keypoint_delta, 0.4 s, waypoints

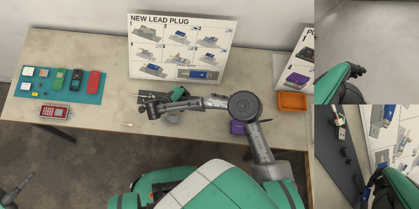R 138 994 338, 71 70 -11, 16 0 99, 19, tips 17 23 107, 17 70 108, 6 44 69, -10 40 61, -21 39 55. L -444 765 34, 35 -6 94, 89 35 -30, 96, tips 15 12 123, 21 -106 124, 4 -106 125, -13 -107 122, -28 -104 102. Camera 1012, 1 95 31, 100 -1 0

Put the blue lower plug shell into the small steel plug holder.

R499497500504500514499500486t500503499i501495498m500500496r500500498l500501497 L501500499498500502498500501
